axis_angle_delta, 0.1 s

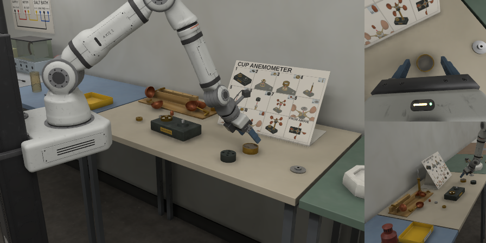R 595 -337 67, 63 -13 -76, -20 -98 0, 81. Base. Camera -394 -1187 594, 58 74 -34, 78 -63 -2

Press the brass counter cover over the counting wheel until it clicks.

position: 0.0 0.0 -0.1; rotation: -0.88 -0.27 0.39 0.1
base: 0.0 0.0 0.0
